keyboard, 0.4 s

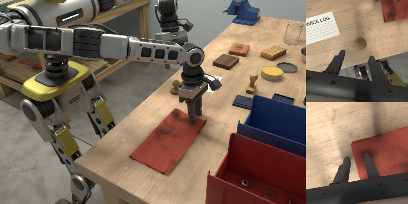R 122 553 691, 10 99 -11, -56 -4 -83, 32. L 65 468 892, 11 95 -29, -85 -6 -52, 55. Camera 569, -2 58 81, 100 3 0

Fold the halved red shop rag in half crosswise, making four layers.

R> f3
